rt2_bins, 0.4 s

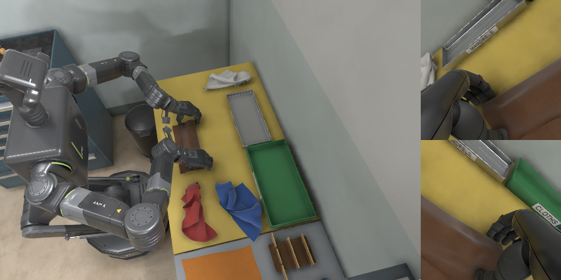R 495 -109 19, -1 1 -100, 100 -1 -1, 54, tips 15 13 124, 21 81 125, 4 82 126, -12 82 122, -27 84 109. L 499 102 18, 0 -1 -100, -100 1 0, 54, tips 15 -12 125, 21 -81 125, 4 -81 126, -13 -82 121, -28 -84 109. Base. Camera 488 -621 1037, 7 51 -86, 97 -23 -6

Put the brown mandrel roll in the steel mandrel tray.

0 128 128 126 128 128 128 112 128 128 128 128 128 128 128 128 128 128 128 128 128 128 128 128 128 126 128 128 128 112 128 128 128 128 128 128 128 128 128 128 128 128 128 128 128 128 128 128
